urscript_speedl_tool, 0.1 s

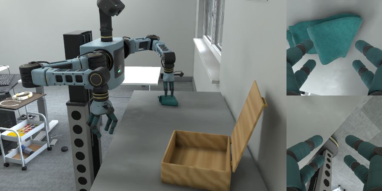R -166 497 1021, 0 100 0, -83 0 -57, 33, tips 19 -25 131, 19 25 131, -19 24 131, -19 -24 131. L 148 553 1675, 2 99 14, 1 14 -99, 62, tips 19 39 131, 19 -39 131, -19 -39 131, -19 39 131. Base. Camera 639, 0 32 95, 100 1 0

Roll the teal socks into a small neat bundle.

speedl(in_tool([0.000, 0.000, 0.000, 0.00, 0.00, 0.00]), a=5) # right
rq_move(179) # right
set_thumb([0.000, 0.000, 0.000]) # right
set_index([0.000, 0.000, 0.000]) # right
set_middle([0.000, 0.000, 0.000]) # right
set_ring([0.000, 0.000, 0.000]) # right
speedl(in_tool([0.010, 0.059, 0.029, 0.53, 0.09, 0.46]), a=5) # left
rq_move(112) # left
set_thumb([0.000, 0.000, 0.000]) # left
set_index([0.000, 0.000, 0.000]) # left
set_middle([0.000, 0.000, 0.000]) # left
set_ring([0.000, 0.000, 0.000]) # left
set_base([0.000, 0.000, 0.00])
